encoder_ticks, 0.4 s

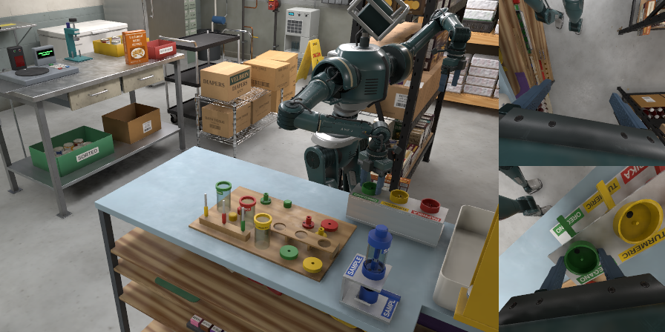R joints 52 77 -62 117 79 -85 136, 370 -358 118, 0 0 -100, 99 -13 0, 58. L joints -14 124 40 129 -51 84 -126, 303 247 351, 0 0 -100, -1 100 0, 110. Torso joints 484. Base. Camera 1022 -1518 861, -66 59 -47, 66 75 1
2645,2927,1338,3380,2942,1077,3591,58,1883,3463,2500,3513,1466,3009,613,110,484,0,0,2048

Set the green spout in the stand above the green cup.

2642,2927,1336,3380,2939,1081,3591,70,1883,3463,2501,3512,1466,3010,613,110,483,0,0,2048
